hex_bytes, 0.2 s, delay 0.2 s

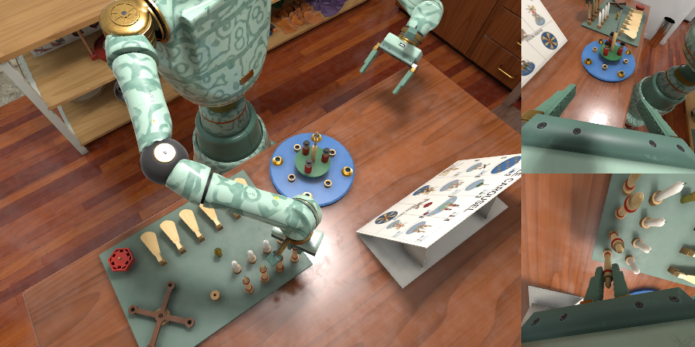R 43 891 266, 0 100 0, -89 0 45, 16. L 314 820 752, -56 63 -54, -69 0 72, 110. Base. Camera 1765, -4 88 48, 100 5 0

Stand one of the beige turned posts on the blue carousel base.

8007FC74E800800800FF4800800800800800800000800800800
